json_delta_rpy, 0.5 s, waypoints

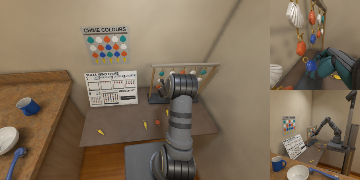R 564 -195 181, 71 -4 -71, -6 -100 0, 23, tips 13 15 104, 12 63 105, 6 37 57. Base. Head -7 49. Camera 18 149 820, 66 -8 -75, -12 -99 0

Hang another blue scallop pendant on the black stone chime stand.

{"arm": {"position": {"x": 24.4, "y": -1.2, "z": -13.3}, "rotation": {"roll": 0.1, "pitch": -1.9, "yaw": 0.0}, "grip": 0.10, "thumb": {"thumb_x": 0.1, "thumb_y": 4.6, "thumb_z": -0.6}, "index": {"index_x": 0.7, "index_y": -3.8, "index_z": -0.7}, "middle": {"middle_x": 0.0, "middle_y": 0.0, "middle_z": -0.1}}, "base": {"forward": 0.0, "left": 0.2, "turn_left": 0.0}}
